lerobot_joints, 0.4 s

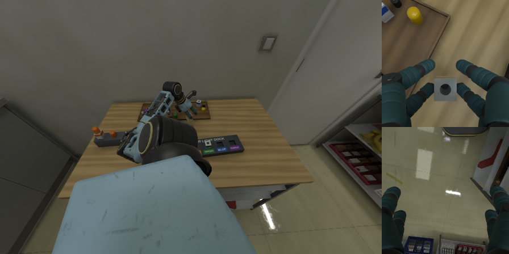R joints 128 50 -117 116 -67 83 149, 411 -181 274, 0 0 -100, 0 100 0, 112, tips 19 -66 131, 19 66 131, -19 66 131, -19 -66 131. L joints -36 28 70 107 61 -86 60, 234 635 111, 45 12 -88, 23 -97 -2, 26, tips 19 21 131, 19 -21 131, -19 -22 131, -19 22 131. Torso joints 719. Base. Head 74 47. Camera 73 78 618, 18 65 -74, 96 -27 0
{"right_j1.pos": 128.4, "right_j2.pos": 49.6, "right_j3.pos": -117.1, "right_j4.pos": 115.9, "right_j5.pos": -66.8, "right_j6.pos": 83.3, "right_j7.pos": 149.1, "right_grip.pos": 100, "right_thumb_x.pos": 18.6, "right_thumb_y.pos": -65.8, "right_thumb_z.pos": 131.2, "right_index_x.pos": 18.6, "right_index_y.pos": 65.7, "right_index_z.pos": 131.2, "right_middle_x.pos": -18.6, "right_middle_y.pos": 65.7, "right_middle_z.pos": 131.2, "right_ring_x.pos": -18.6, "right_ring_y.pos": -65.7, "right_ring_z.pos": 131.2, "left_j1.pos": -36.4, "left_j2.pos": 27.9, "left_j3.pos": 70.3, "left_j4.pos": 107.0, "left_j5.pos": 60.7, "left_j6.pos": -86.1, "left_j7.pos": 60.3, "left_grip.pos": 23, "left_thumb_x.pos": 18.6, "left_thumb_y.pos": 21.1, "left_thumb_z.pos": 130.9, "left_index_x.pos": 18.6, "left_index_y.pos": -21.0, "left_index_z.pos": 131.2, "left_middle_x.pos": -18.6, "left_middle_y.pos": -21.9, "left_middle_z.pos": 130.7, "left_ring_x.pos": -18.6, "left_ring_y.pos": 22.0, "left_ring_z.pos": 131.4, "t1.pos": 718.6, "forward.pos": 0.0, "left.pos": 0.0, "turn_left.pos": 0.0, "pan.pos": 74.2, "tilt.pos": 47.2}

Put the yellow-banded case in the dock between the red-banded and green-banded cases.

{"right_j1.pos": 128.5, "right_j2.pos": 49.6, "right_j3.pos": -117.0, "right_j4.pos": 115.9, "right_j5.pos": -66.7, "right_j6.pos": 83.4, "right_j7.pos": 149.0, "right_grip.pos": 100, "right_thumb_x.pos": 18.6, "right_thumb_y.pos": -65.8, "right_thumb_z.pos": 131.2, "right_index_x.pos": 18.6, "right_index_y.pos": 65.7, "right_index_z.pos": 131.2, "right_middle_x.pos": -18.6, "right_middle_y.pos": 65.7, "right_middle_z.pos": 131.2, "right_ring_x.pos": -18.6, "right_ring_y.pos": -65.7, "right_ring_z.pos": 131.2, "left_j1.pos": -42.8, "left_j2.pos": 12.8, "left_j3.pos": 67.8, "left_j4.pos": 129.1, "left_j5.pos": 64.2, "left_j6.pos": -88.8, "left_j7.pos": 56.1, "left_grip.pos": 24, "left_thumb_x.pos": 18.6, "left_thumb_y.pos": 21.5, "left_thumb_z.pos": 131.0, "left_index_x.pos": 18.6, "left_index_y.pos": -20.9, "left_index_z.pos": 130.7, "left_middle_x.pos": -18.6, "left_middle_y.pos": -16.8, "left_middle_z.pos": 129.8, "left_ring_x.pos": -18.6, "left_ring_y.pos": 17.2, "left_ring_z.pos": 130.4, "t1.pos": 717.8, "forward.pos": 0.0, "left.pos": 0.0, "turn_left.pos": 0.0, "pan.pos": 74.0, "tilt.pos": 47.2}
